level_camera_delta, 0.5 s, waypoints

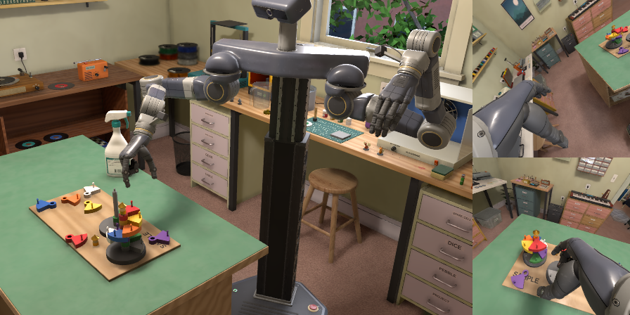R -276 694 1325, 28 90 -33, -77 1 -64, 52, tips 15 1 124, 16 93 125, 6 44 74, -10 40 66, -22 40 59. L 403 448 1197, -6 100 0, 63 4 77, 96, tips 15 12 123, 21 -106 124, 4 -106 125, -13 -107 122, -28 -104 102. Base. Camera 885, 1 42 91, 100 -3 0

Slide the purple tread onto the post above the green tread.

R556633450497548499499t500500500i500500500m500500500r500500499l500500499 L500500499500500500500 B500500500
